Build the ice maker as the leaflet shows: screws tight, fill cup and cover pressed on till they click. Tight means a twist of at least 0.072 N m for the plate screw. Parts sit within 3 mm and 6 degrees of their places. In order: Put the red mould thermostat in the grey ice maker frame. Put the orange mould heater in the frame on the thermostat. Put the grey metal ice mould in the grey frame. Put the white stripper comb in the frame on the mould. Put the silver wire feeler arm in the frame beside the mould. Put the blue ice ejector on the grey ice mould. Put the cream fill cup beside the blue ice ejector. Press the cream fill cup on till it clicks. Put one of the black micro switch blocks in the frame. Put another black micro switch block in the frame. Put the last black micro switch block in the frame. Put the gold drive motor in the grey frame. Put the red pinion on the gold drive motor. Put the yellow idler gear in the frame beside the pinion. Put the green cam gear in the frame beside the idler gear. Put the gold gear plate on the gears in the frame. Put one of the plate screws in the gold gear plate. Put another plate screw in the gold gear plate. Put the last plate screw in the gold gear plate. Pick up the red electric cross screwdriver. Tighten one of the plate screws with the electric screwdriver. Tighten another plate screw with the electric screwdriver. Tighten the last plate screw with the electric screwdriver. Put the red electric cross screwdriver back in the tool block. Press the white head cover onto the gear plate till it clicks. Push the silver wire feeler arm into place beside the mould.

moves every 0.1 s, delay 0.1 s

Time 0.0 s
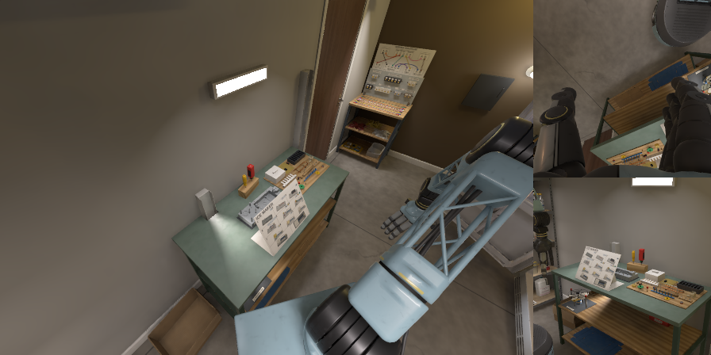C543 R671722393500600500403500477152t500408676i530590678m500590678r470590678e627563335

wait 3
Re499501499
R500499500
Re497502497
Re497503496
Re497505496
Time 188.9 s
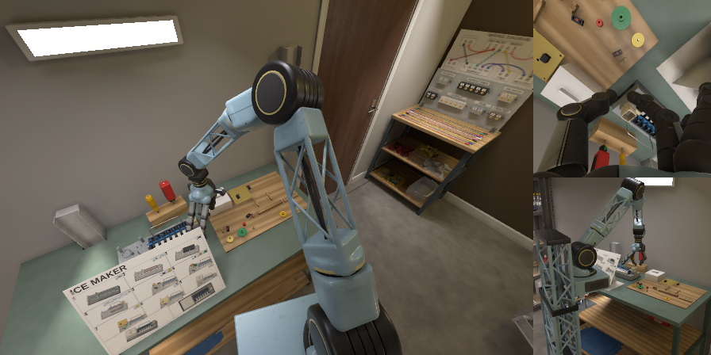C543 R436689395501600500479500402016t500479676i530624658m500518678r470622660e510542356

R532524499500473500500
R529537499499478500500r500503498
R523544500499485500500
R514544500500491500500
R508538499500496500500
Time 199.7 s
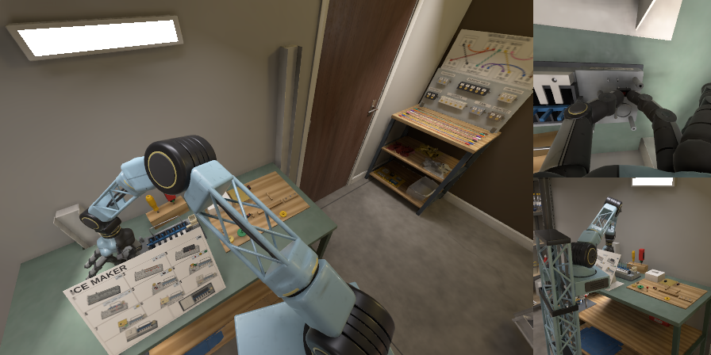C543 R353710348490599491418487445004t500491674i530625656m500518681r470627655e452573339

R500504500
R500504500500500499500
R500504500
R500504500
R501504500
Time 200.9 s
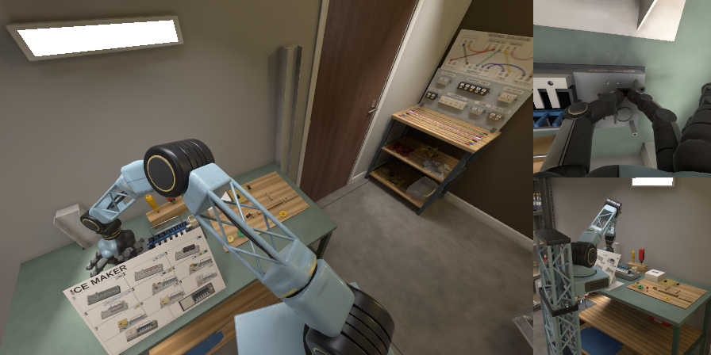C543 R353713348492599490417488445004t500491674i530625656m500519681r470627655e451575339

Rt500495503m500504499
Rt500494503m500504500
Rt500494502m500501500
Rt500495502
Rt500497501
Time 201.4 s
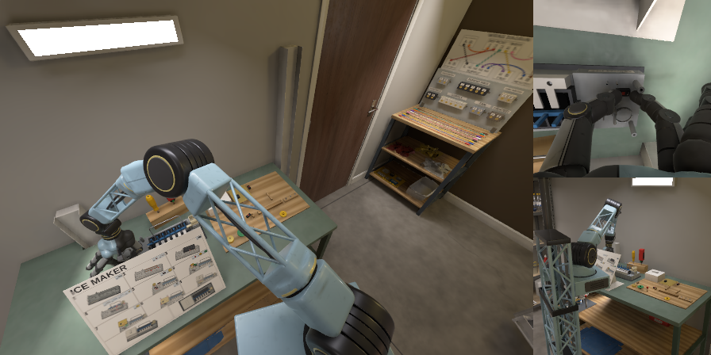C543 R353713348492599490417488445013t500487676i530625656m500523681r470627655e451575339

Rt500499500
Rt500501498
Rt500503497
Rt500505497
Rt500505498
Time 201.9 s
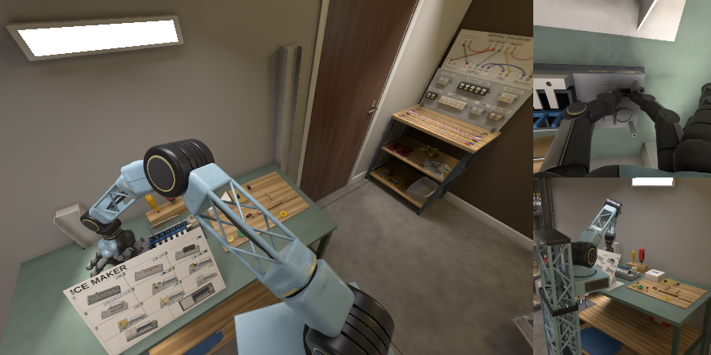C543 R354713348492599490417488445010t500490674i530625656m500523681r470627655e451575339

hold
Rt500501501
R501499501t500498502m500501499
R502497501m500502499
R502493501t500498501m500503499
R501492500t500497501m500502499
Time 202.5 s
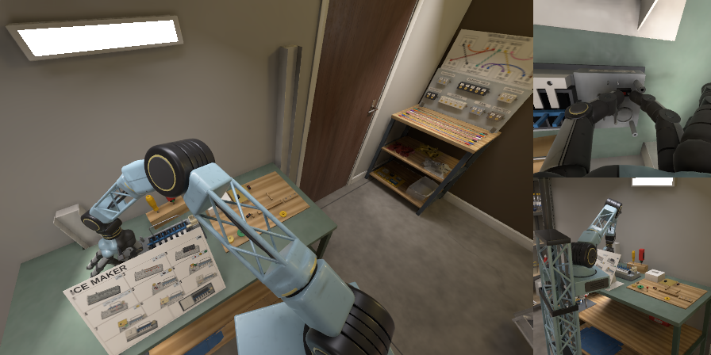C543 R354712348492599490418488445009t500491674i530625656m500523680r470627655e451575339

R500493500t500498500
R500496500t500499500m500499499
hold
Rm500500499
hold
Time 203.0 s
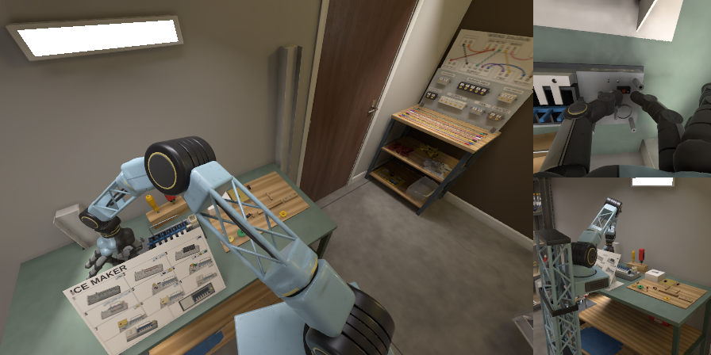C543 R354710348492599490418488445012t500489675i530625656m500525678r470627655e452574339

hold
R500498500
R500497500
R500496500
R501497500
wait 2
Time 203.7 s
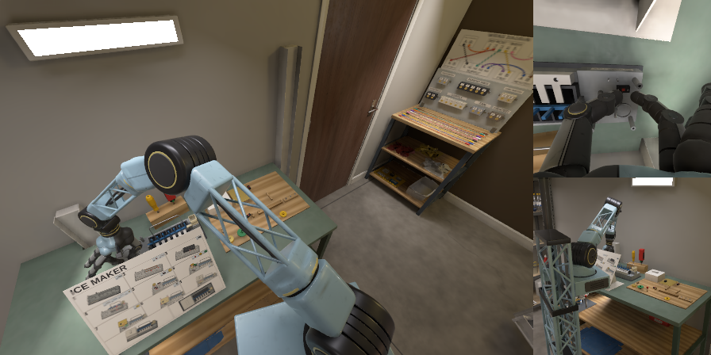C543 R354708348492599490418488445012t500489675i530625656m500525678r470627655e453573339

hold
Rt500492501m500495500
hold
Rt500492501
Rt500495500m500497500
Rt500497500
Rt500498500
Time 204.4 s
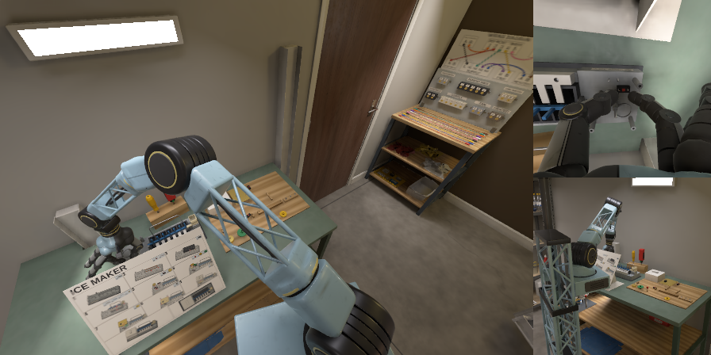C543 R354709348492599490418488445015t500480676i530625656m500519678r470627655e453573339

hold
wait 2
R501492500
R503483501500501500500
R511472507500503500500
R522468514500505500500
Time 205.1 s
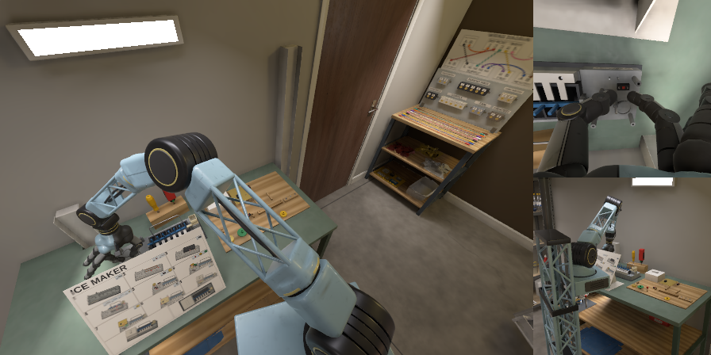C543 R355704349492599490417488445016t500480676i530625656m500519678r470627655e454571339

R536469525500508500500
R549475532500511499500
R555483537500514499500
R554490536500515499500
R547495531501514498500
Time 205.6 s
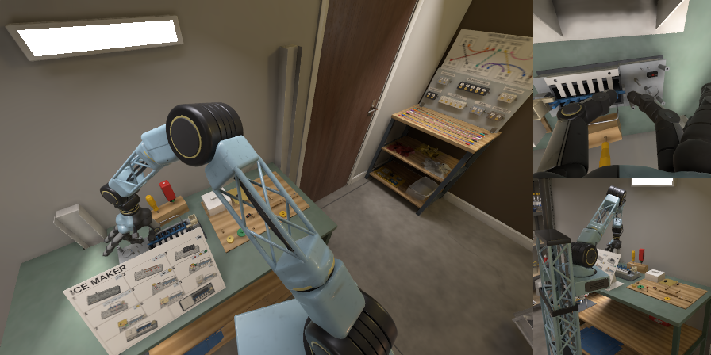C543 R376692363490599493409488461016t500480676i530625656m500519678r470627655e469555341

R537498525501512498500
R525499517500509499500
R519500513500506499500
R521500514500507499500
R527500518500510499500
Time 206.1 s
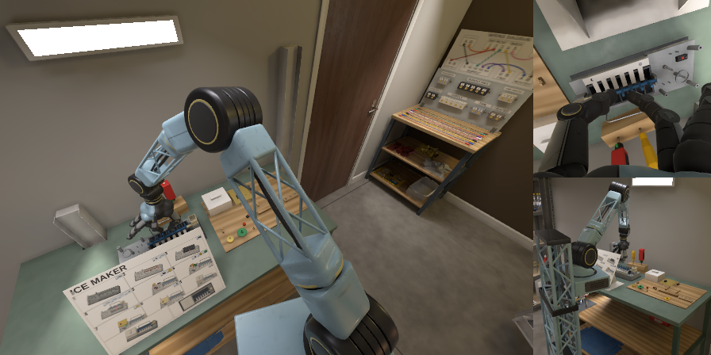C543 R391691373491599495403490477016t500479676i530625656m500519678r470627655e479548343

R538500528500514499500
R548500536500517498500
R552499542501520498500
R553500545501522498500
R552500548500523498500
